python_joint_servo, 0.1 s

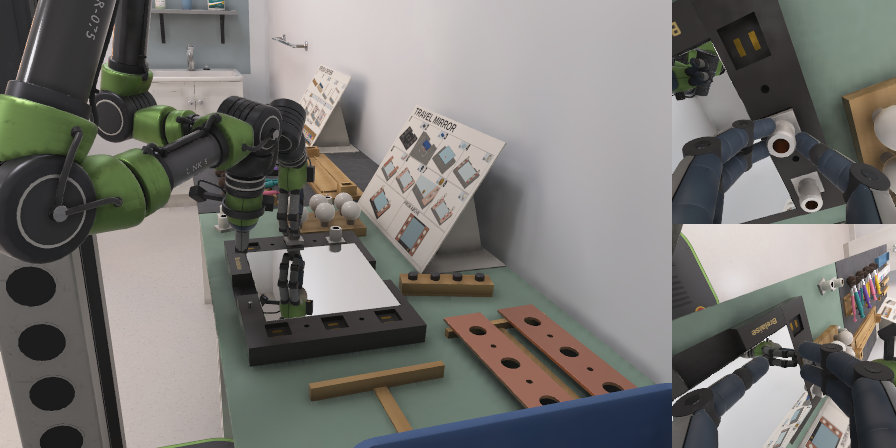R joints -44 -35 134 8 -97 -33, 196 4 132, 8 72 -69, 21 66 72, 27, tips 0 -23 145, 12 22 147, -12 22 146. L joints -35 -21 119 -40 -100 -89, 312 143 69, 0 -1 -100, 46 89 -1, 16, tips 0 17 145, 12 -16 146, -12 -17 147. Torso joints 687. Base. Camera 92 -910 505, 26 89 -37, 96 -27 3
right.servo_j([-0.771, -0.617, 2.340, 0.145, -1.686, -0.573])
right.gripper.move(0.027)
right.move_thumb(0.000, -0.023, 0.145)
right.move_index(0.012, 0.022, 0.147)
right.move_middle(-0.012, 0.022, 0.146)
left.servo_j([-0.604, -0.371, 2.073, -0.695, -1.751, -1.555])
left.gripper.move(0.016)
left.move_thumb(0.000, 0.017, 0.145)
left.move_index(0.012, -0.016, 0.146)
left.move_middle(-0.012, -0.017, 0.147)
torso.move(0.687)
base.move(0.000, 0.000, 0.000)

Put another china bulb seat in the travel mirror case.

right.move_index(0.012, 0.021, 0.147)
right.move_middle(-0.012, 0.022, 0.147)
left.servo_j([-0.603, -0.370, 2.054, -0.693, -1.737, -1.544])
left.gripper.move(0.001)
left.move_thumb(0.000, 0.008, 0.142)
left.move_index(0.012, -0.009, 0.143)
left.move_middle(-0.012, -0.008, 0.144)
